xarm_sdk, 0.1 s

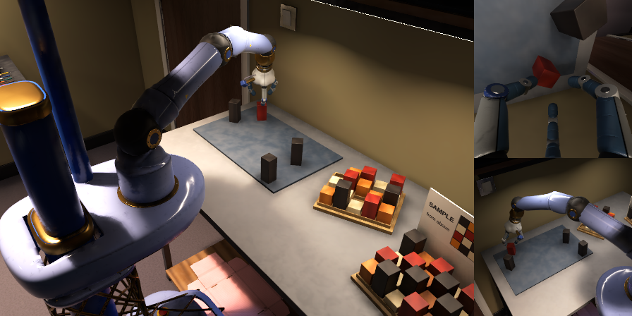R 706 304 113, 20 30 -93, 52 77 36, 56, tips 0 -36 146, 31 18 146, -31 18 146. Base. Camera -239 -808 817, 49 67 -57, 80 -60 -2
arm.set_servo_cartesian([705.5, 304.5, 113.3, 159.0, 0.2, 146.0])
arm.set_gripper_position(334)
arm.move_thumb(0.0, -36.3, 146.4)
arm.move_index(30.7, 17.8, 146.2)
arm.move_middle(-31.2, 17.9, 146.3)
base.move(0.0, 0.0, 0.0)

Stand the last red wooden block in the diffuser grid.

arm.set_servo_cartesian([705.6, 304.6, 101.0, 159.0, 0.2, 145.9])
arm.move_thumb(0.0, -36.4, 146.4)
arm.move_index(31.6, 17.2, 146.1)
arm.move_middle(-31.6, 17.4, 146.3)
base.move(0.0, 0.2, 0.0)
